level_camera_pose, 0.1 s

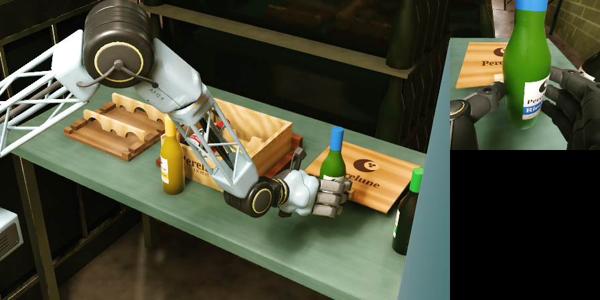R 249 919 1261, 72 36 59, 65 -7 -76, 56, tips 0 -41 175, 30 38 178, 0 39 178, -30 37 178. Base. Camera 1943, 0 54 84, 100 0 0
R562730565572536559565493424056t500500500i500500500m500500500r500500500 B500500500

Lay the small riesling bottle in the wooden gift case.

R560719570571548552565485426041t500522494i500489498m500488498r500489498
